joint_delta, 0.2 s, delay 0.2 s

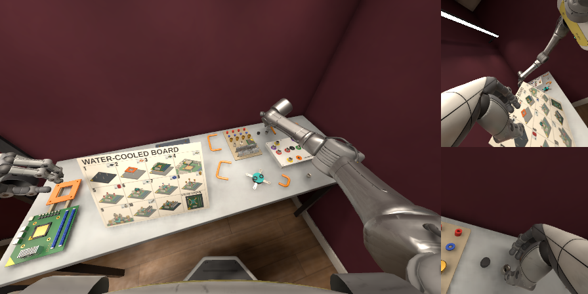R joints 57 32 -52 52 38 -54 46, 859 -303 858, -1 0 -100, 98 -18 -1, 32, tips 15 27 134, 25 75 136, 7 75 136, -11 44 71. L joints -40 63 58 126 137 -70 -48, 329 448 1108, 23 -44 -87, -49 72 -49, 29, tips 15 -28 134, 26 -73 135, 7 -74 135, -11 -44 71. Torso joints 759. Base. Camera 135 2 1458, 68 -1 -73, -1 -100 0

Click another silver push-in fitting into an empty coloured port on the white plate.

R498496499493495509502501t500500500i500500500m500501500r500500500 L501500499499500500499501t500500500i500500500m500500500r500500500 B500500500
